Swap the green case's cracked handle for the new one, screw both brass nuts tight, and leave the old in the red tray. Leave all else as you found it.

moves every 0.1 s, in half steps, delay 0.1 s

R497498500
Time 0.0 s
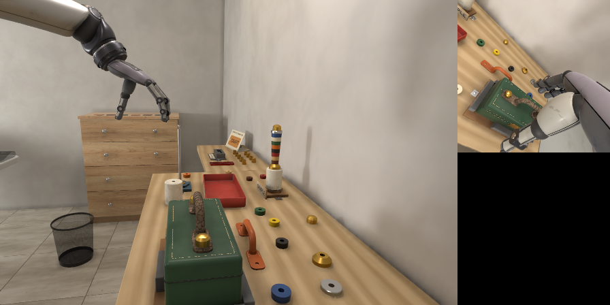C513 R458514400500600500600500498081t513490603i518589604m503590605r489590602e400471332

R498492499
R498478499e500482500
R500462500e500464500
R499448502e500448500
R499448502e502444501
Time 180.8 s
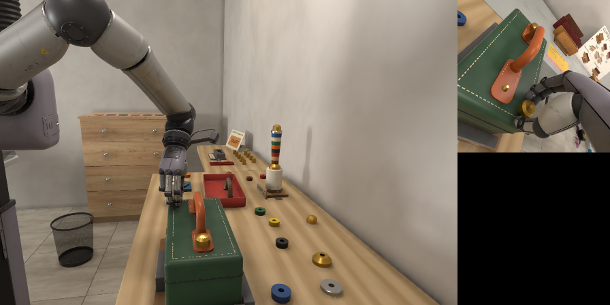C513 R476559397499600500492500400029t513519604i519560606m505560605r492534555e444473369

R497498500
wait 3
Rt500504500i500495500m500496500
Rt500505500i500494500m500495500
Rt500505500i500494500m500495500
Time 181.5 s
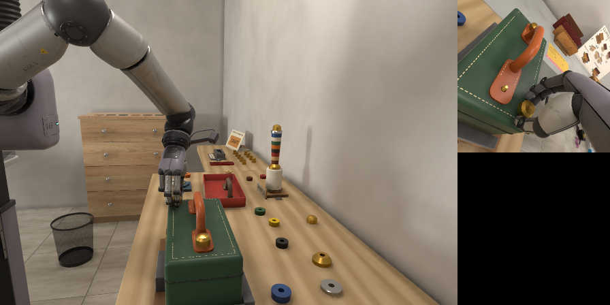C513 R476559397499600500492500400023t513521604i520557606m505557605r492534555e444473369

Rt500504500i500494500m500495500
Rt499500500i500497500m500499500
Rt500508498i500495498m500497498r500500499
Rt501516495i499493497m500493497r500500497
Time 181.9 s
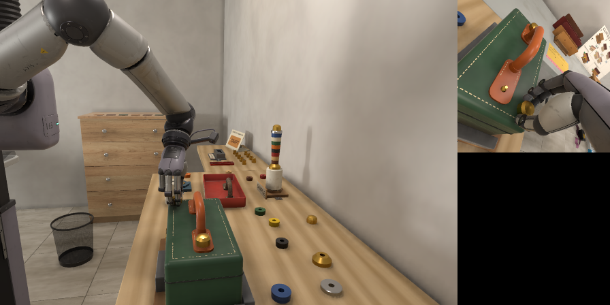C513 R476559397499600500492500400019t512522605i520553606m505555605r492534555e444473369

Rt503522492i499490496m500491496
R499496502r500500498
R499488502i498489497m499490496r500500498
R502478501r500500498
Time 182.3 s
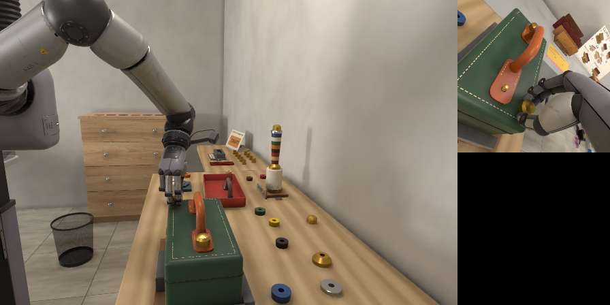C513 R476559397499600500492500400016t513525604i521553605m505554605r492534552e444473369

R513474502r500500498
R529476501
R542484500r500500498
R549492500
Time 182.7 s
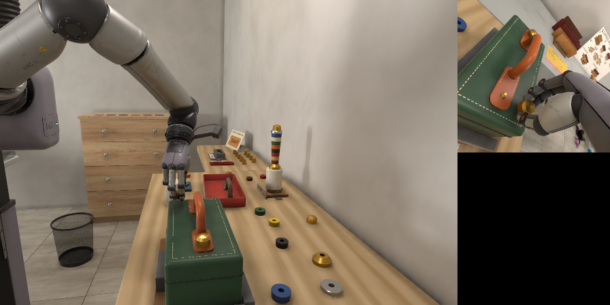C513 R479555397499600500492500400016t513525604i520553606m504554605r492534550e444472369

R544496499
R534498500i498488495r500501498
R519498501
hold
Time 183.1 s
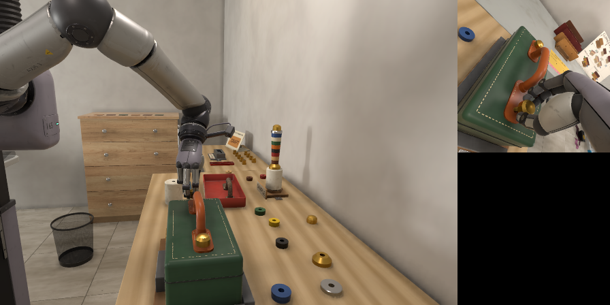C513 R486555396499600500492500400016t513525604i520553605m504554605r492535548e445473371

hold
Rt501520493i498489496r500501500
R499498502
hold
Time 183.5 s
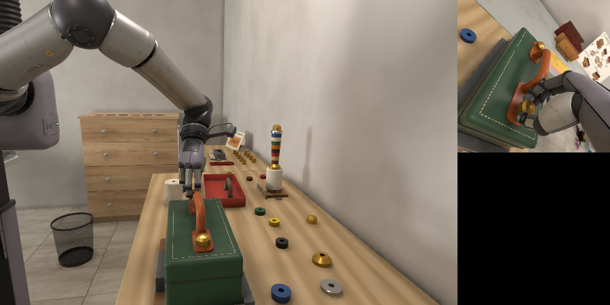C513 R486555396499600500492500400016t513525604i520553605m504554605r492535547e445473372

R499500502
R498504503
R498506503
R498508503
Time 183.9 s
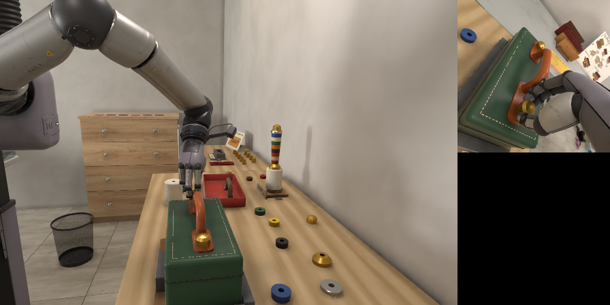C513 R486556396499600500492500400016t513525604i520553605m504554605r492536547e445474372

R499508502
R499508502
hold
hold
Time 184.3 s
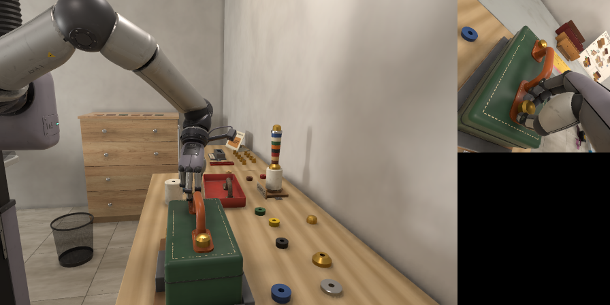C513 R486557396499600500492500400016t513525604i520553605m504554605r492536547e446475372

hold
R499500502500546500500
R499500502500592500500
R498500503500628500500
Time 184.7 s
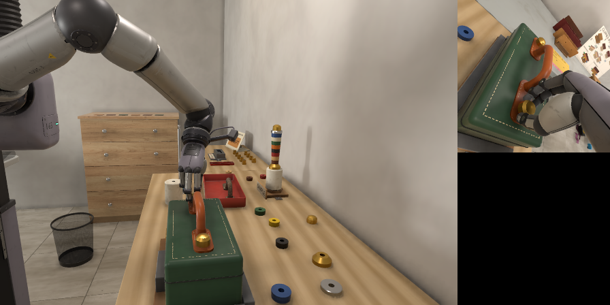C513 R486557396500600500473500404016t512525604i520553605m504554605r492536547e447476374

R498500503500642500500
R498500503500646500500
R498500503499646502500
R498500503499646502500
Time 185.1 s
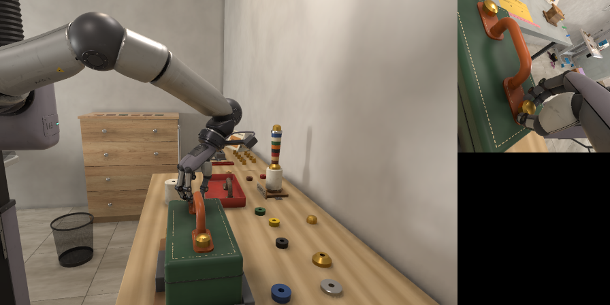C513 R486557396500600500412500452016t512525604i520553605m504554605r492536547e449483374

R499498504500648500500
R499500504500648500500t504520493
R499500504502648501500e467520404
R499498504502648501500e454520387
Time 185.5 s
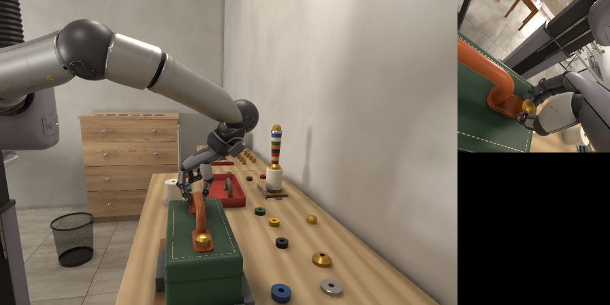C513 R486558396501600500405501532016t514525604i520553605m504553605r492536547e447486364

R500498503502650501500
R499498502502650501500
R500498503502648501500
R500498503502648501500
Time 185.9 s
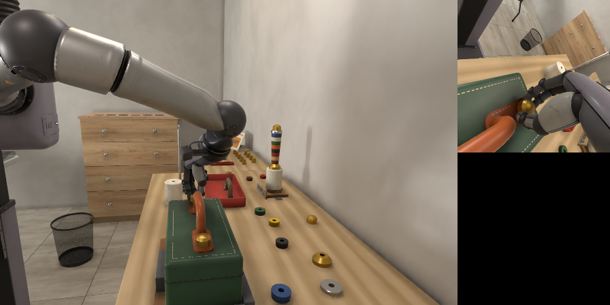C513 R486558396500600499460501592016t514525604i520553605m504553605r492536547e437487346

R500498503503648500500t500520493i498488496m501492497
R499500504503644500500
R500500507503636500500e456406503
R499498504503602500500
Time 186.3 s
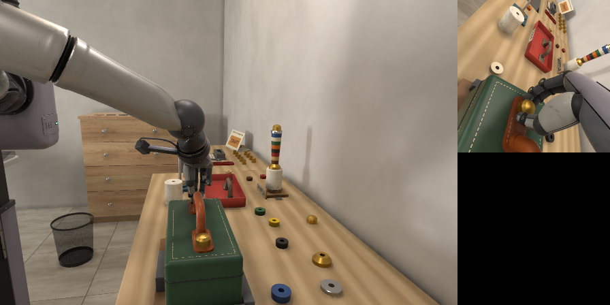C513 R486558396500600499538501592016t512524604i520552605m506553605r492536547e426479338

R500498503503560500500
Rt504521493i498491497m499492497
hold
hold
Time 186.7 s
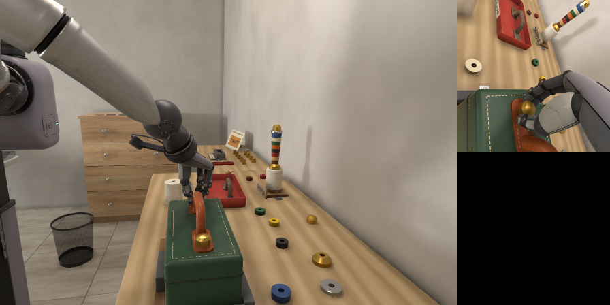C513 R486557396500600500561500579016t511524604i520552605m505553605r492536547e425470342

Rt505522493i498490497
Rt503513496i499494498m500495498
R502498501500498500500t500502500i500499500m500499500
R500498503500492500500t499499500i500501500m500501500
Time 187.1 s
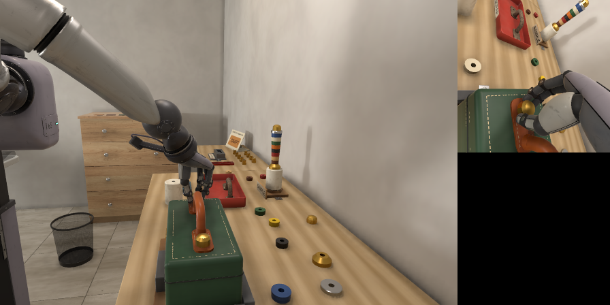C513 R486557396500600500561500579017t512523604i520552605m505553605r492536547e425470342

R500496500500486500500t499498500i500502500m500503500
R499498502498468499500t499498500i500503500m500503500
R500498500498430499500
R498498499498394499500
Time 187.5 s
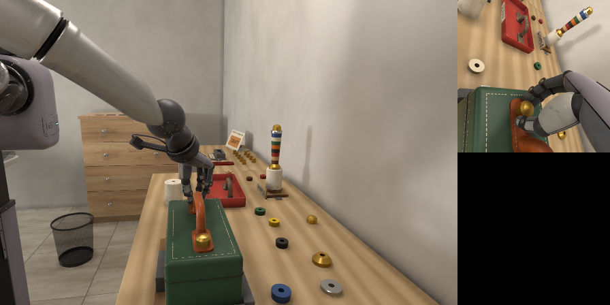C513 R486557397500600499547501588023t511520605i521555605m505556605r492536547e425476339

R500498497500370500500
R500496500503360500500i500501500r500500501
R498498503504356501500t501501500r500499502
R497498505503354502500r500499502
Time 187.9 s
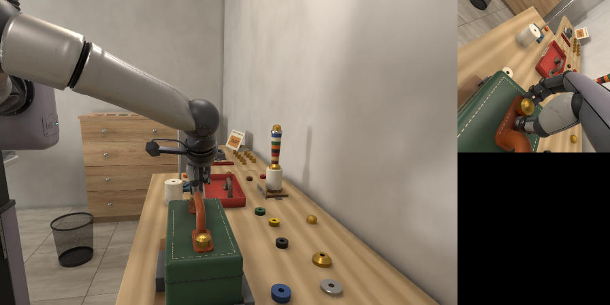C513 R487557396500600499475501597024t511520605i521557606m505557605r492535548e434486343

R498498503502354501500
R498498503502354501500
R498498503500354500500i499499499
R496498502500356500500
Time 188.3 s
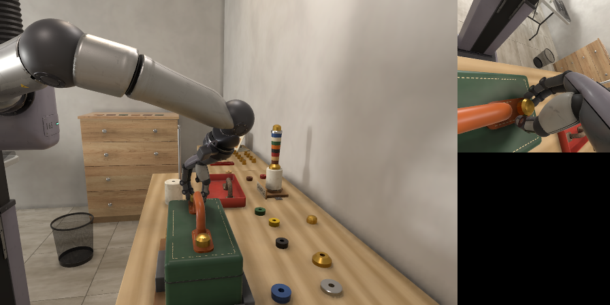C513 R486557396501600500412500548024t512521605i520557605m505557605r492535549e445489359

R496496502499356502500
R496496502499356502500
R499498502497356500500
R499498502498356499500r500500501
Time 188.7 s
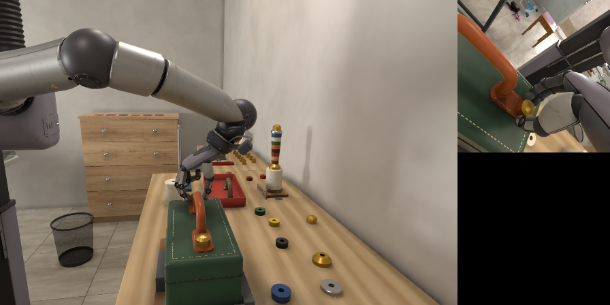C513 R486557396500600500405500469023t512521605i520556605m505557605r492535549e449488370

R499498502498356499500i500500501
R499498502500354500500
R496496502500354500500r500499502
R498496503500372500500m500501500
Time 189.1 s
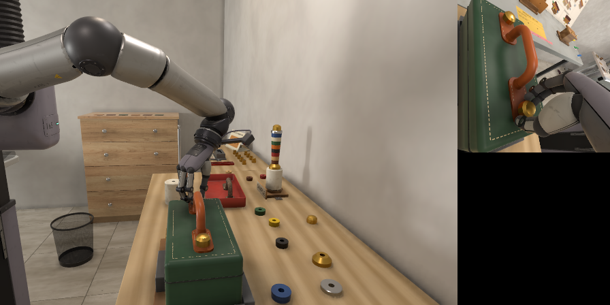C513 R486557396500600500457501410023t512521605i520557606m505557605r492534551e448482370

R498496503500414500500i500501500r500500502
Rr500500502
Rr500500503
Rt501500500
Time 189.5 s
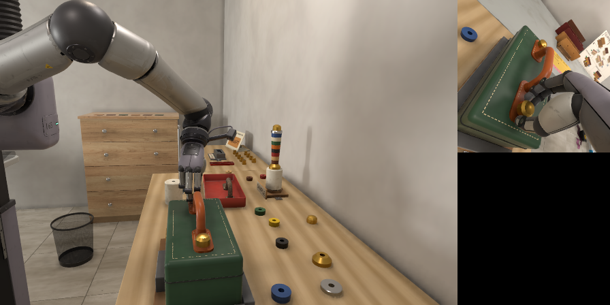C513 R486557396500600501493501400024t512521605i520557606m505558605r492534554e446479368

hold
Rt501504500i500497500m500497500r500500501
Rt500506500i500494500m500495500
Ri500494500m500495500
Rt500500499m500499500
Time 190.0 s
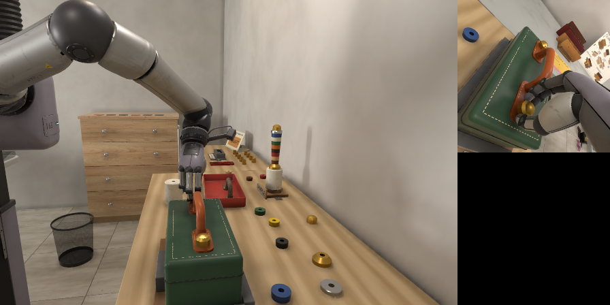C513 R486557396500600501493501400019t513523605i520554606m505555606r492534555e446479368

Rt501508497i499496498m500497498r500500499
Rt502517495i499493497m500493497r500500498
R496500502498502499500t502524492i498490496m499490496r500500497
R497498500498536499500
R497498500500582500500t502521493r500500498
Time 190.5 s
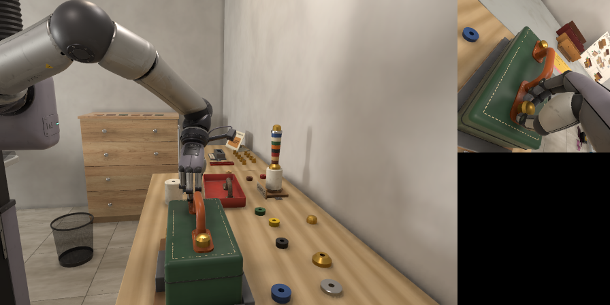C513 R486557396500600500492500400016t513525604i520553605m505554605r492534553e447479368

R497498500500620500500r500500498
R497498500499640502500r500500498
R496498502499646502500
R496498502499646502500r500500498
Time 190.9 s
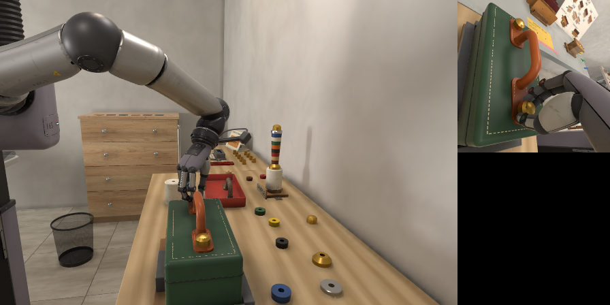C513 R486557396500600500434500425016t512525604i519553605m504554605r492534551e449485372

R498498503500646500500
R498498503500648500500
R498498503500648500500r500501498
R498498503500648500500
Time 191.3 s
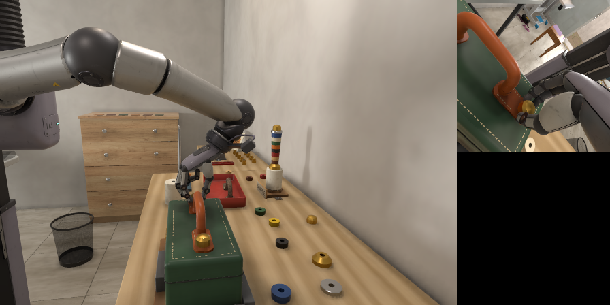C513 R486557396501600500400501497016t513525604i520553605m504554605r492534549e448489366

R498498503502648501500
R499498504502648501500
R500498503502648501500r500501499
R500498503502648501500
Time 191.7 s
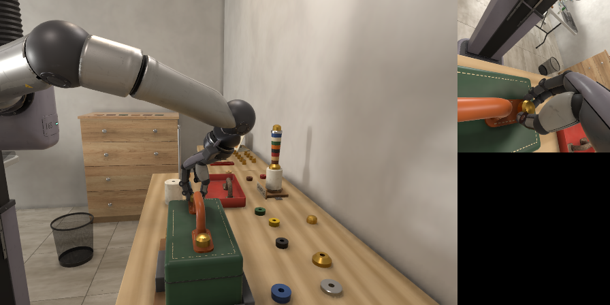C513 R486557396501600500430501572016t513525604i520553605m504554605r492535547e440488351

R500498503502648501500
R500498503502648501500
R500498503502648501500
R501500506501646498500e449410493
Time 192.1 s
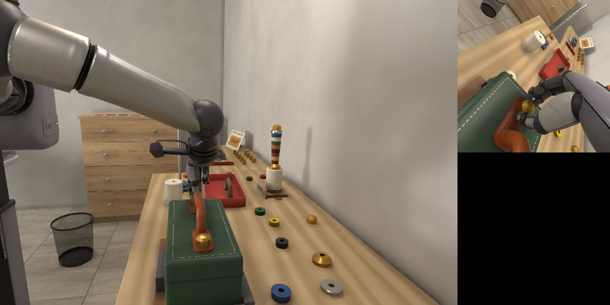C513 R486557396500600498506502600016t513525604i520554605m504554605r492536547e428484338

R500498503504612498500
R500496503504566498500
R502498501
hold
